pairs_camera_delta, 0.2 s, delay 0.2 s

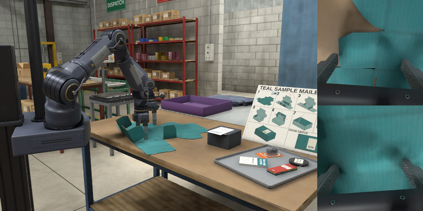R -90 154 1462, 2 98 19, 38 17 -91, 109. L -46 96 1639, 5 99 14, 38 11 -92, 110. Base. Camera 443, -2 -98 -19

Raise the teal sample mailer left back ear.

R: position x=+0 y=+8 z=+1 rotation rx=+0.0 ry=-0.1 rz=+0.1 grip=+1 | L: position x=-1 y=+15 z=+9 rotation rx=-6.0 ry=+0.6 rz=-2.5 | base forward=+0 left=+0 turn_left=+0.0
